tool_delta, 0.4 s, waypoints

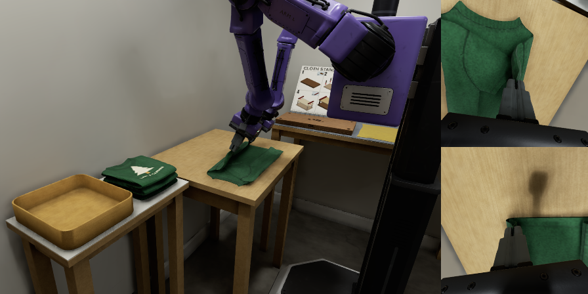R 158 385 1187, -37 90 22, 78 43 -45, 3. L 62 331 920, -33 90 28, -81 -42 42, 3. Base. Camera 1149, 1 34 94, 100 -4 0

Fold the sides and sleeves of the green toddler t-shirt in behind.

R501510502520500500501 L501470509479499500501 B500500500
